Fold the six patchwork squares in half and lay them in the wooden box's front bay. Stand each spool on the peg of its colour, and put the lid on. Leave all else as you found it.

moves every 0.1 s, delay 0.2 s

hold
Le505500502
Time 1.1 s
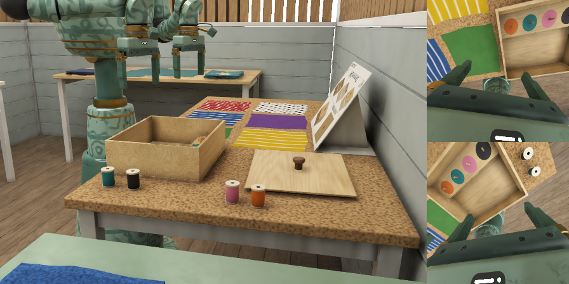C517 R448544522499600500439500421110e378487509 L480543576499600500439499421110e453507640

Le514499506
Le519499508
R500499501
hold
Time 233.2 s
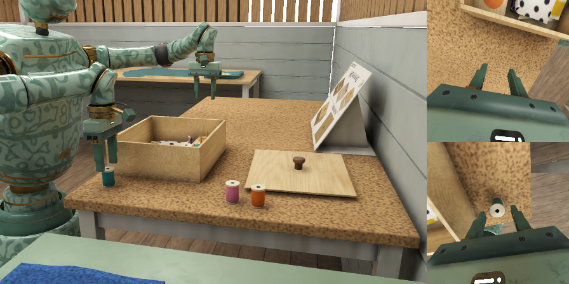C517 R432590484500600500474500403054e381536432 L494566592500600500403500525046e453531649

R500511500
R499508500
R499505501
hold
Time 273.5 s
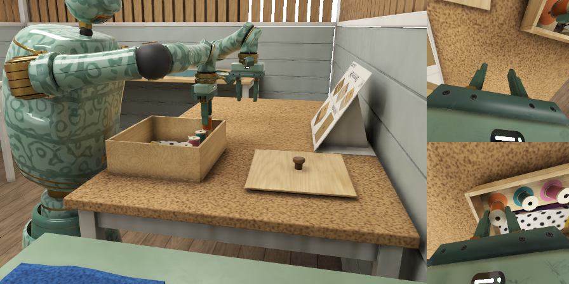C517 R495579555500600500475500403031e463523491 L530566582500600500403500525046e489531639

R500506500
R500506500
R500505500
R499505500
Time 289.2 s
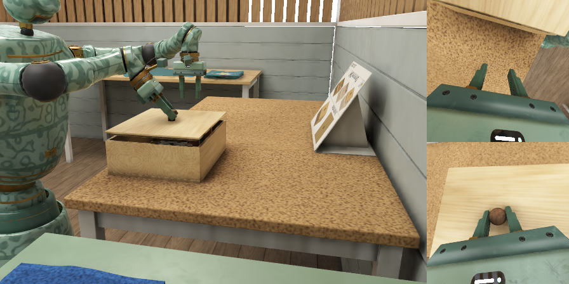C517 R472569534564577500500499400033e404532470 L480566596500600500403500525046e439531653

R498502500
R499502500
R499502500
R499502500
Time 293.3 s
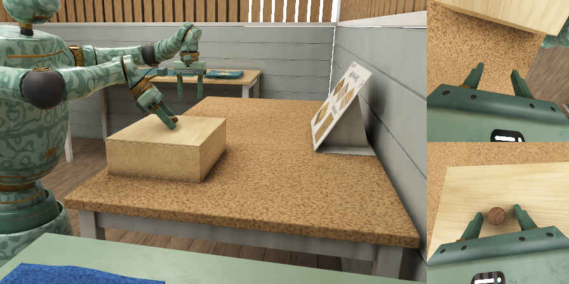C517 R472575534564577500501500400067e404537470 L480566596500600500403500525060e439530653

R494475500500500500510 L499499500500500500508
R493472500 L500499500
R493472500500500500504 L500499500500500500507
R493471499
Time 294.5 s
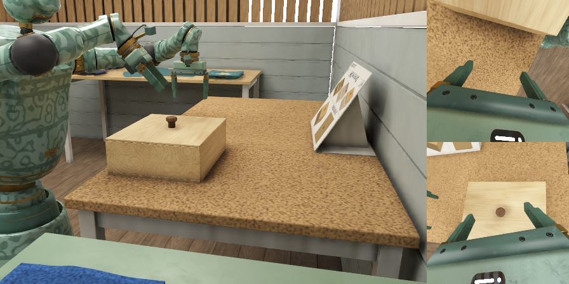C517 R464545534564577500501500400108e401517469 L480566596499600500403499525103e439530652

R497489500 L499499500500500500500
R498494500
hold
L500500500
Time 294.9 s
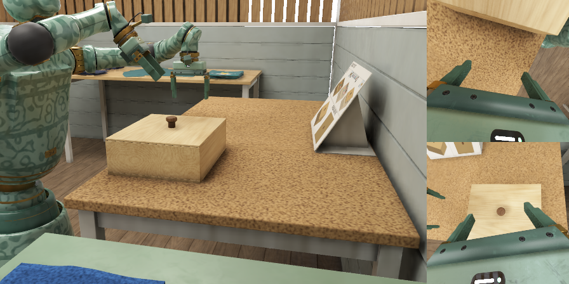C517 R462538534564577500500500400108e400512469 L480566596500600500403500525110e439531653

hold
hold
hold
hold
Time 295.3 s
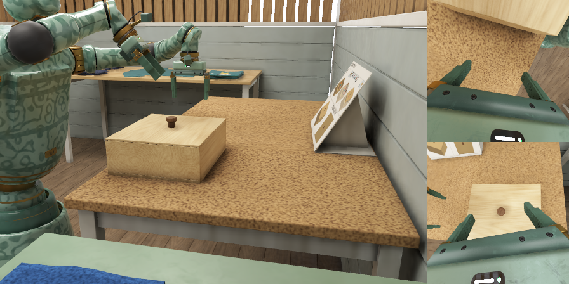C517 R462538534564577500500500400108e400511469 L480566596500600500403500525110e439530653

hold
hold
hold
hold
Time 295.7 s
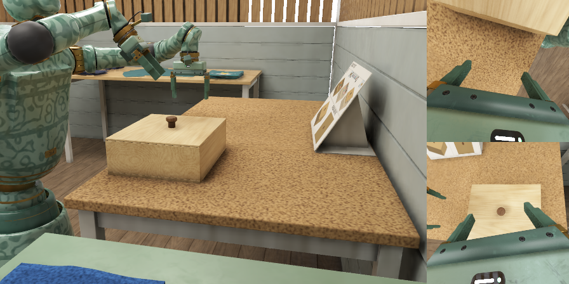C517 R462538534564577500500500400108e400511469 L480566596500600500403500525110e439531653

done
